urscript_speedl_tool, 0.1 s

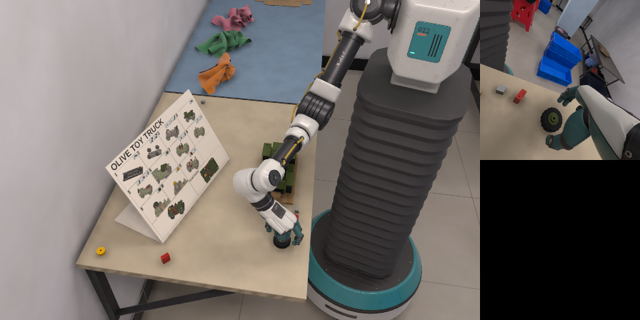R 119 1056 761, 1 100 0, 89 0 -46, 71, tips 15 4 124, 24 89 125, 6 90 125, -10 40 66, -22 39 59. Base. Camera 1877, -1 70 72, 100 1 0

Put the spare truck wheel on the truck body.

speedl(in_tool([-0.001, -0.001, 0.054, 0.00, 0.00, 0.00]), a=5)
rq_move(67)
set_thumb([0.000, 0.000, 0.000])
set_index([0.000, 0.000, 0.000])
set_middle([0.000, 0.000, 0.000])
set_ring([0.000, 0.000, 0.000])
set_little([0.000, 0.000, 0.000])
set_base([0.000, 0.000, 0.00])
